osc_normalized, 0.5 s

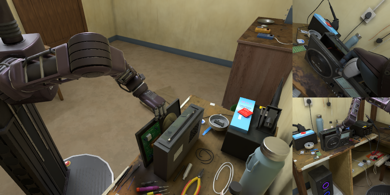R 528 -161 928, 15 -12 -98, 77 -60 20, 0, tips 13 31 104, 18 45 105, 4 42 103, -10 40 102, -23 42 92. Camera 407 -686 1422, 10 79 -60, 99 -16 -4

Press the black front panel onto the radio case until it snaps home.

[0.041, -0.037, -0.027, 0.015, -0.003, 0.055, 1.00, -0.007, -0.002, 0.001, 0.000, 0.000, 0.000, 0.000, 0.000, 0.000, 0.000, 0.000, 0.000, -0.007, -0.001, -0.002]
